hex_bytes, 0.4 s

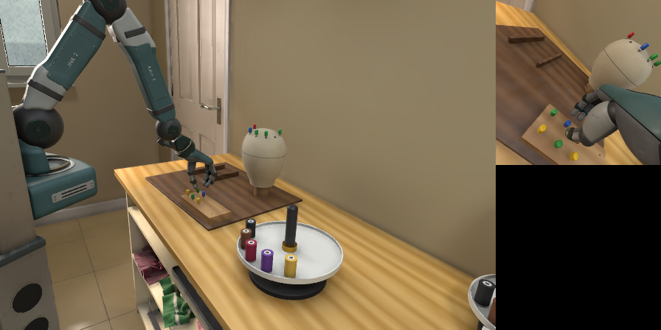R -146 423 1051, 0 100 0, 82 0 58, 23, tips 15 28 124, 24 65 126, 6 66 125. Camera 1308, 1 32 95, 100 -3 0

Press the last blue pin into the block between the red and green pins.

8007F8814800800800C1E800800800800800800800800800
